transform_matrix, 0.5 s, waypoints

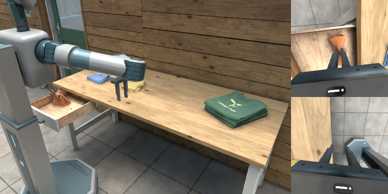R 393 -371 941, -1 0 -100, -99 14 1, 50. L 339 348 789, 40 0 -92, 92 1 40, 12. Base. Camera -569 -1301 1648, 70 54 -47, 60 -80 -3
right matrix: -0.140 -0.990 -0.008 0.393 -0.990 0.140 -0.001 -0.371 0.002 0.008 -1.000 0.941; gripper: 0.050
left matrix: -0.006 0.919 0.395 0.339 1.000 0.006 0.000 0.348 -0.003 0.395 -0.919 0.789; gripper: 0.012
base: 0.000 0.000 0.000

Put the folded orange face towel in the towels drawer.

right matrix: -0.140 -0.990 -0.008 0.393 -0.990 0.140 -0.001 -0.371 0.002 0.008 -1.000 0.942
left matrix: -0.001 0.896 0.443 0.252 1.000 0.000 0.002 0.347 0.002 0.443 -0.896 0.728; gripper: 0.007
